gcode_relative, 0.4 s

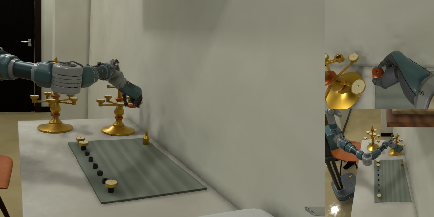R 631 -407 175, 39 31 -87, 62 -78 0, 24, tips 15 18 125, 14 69 126, 6 44 63, -10 41 57, -22 41 51. Base. Camera -601 -1403 495, 81 55 -20, 57 -82 7

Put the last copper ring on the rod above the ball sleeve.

G91 G1 X18.4 Y45.3 Z73.3 A0.0 B0.0 C4.3 S8.5
M100 (ring) -0.4 1.4 -0.8
M100 (little) -0.4 1.2 -0.9
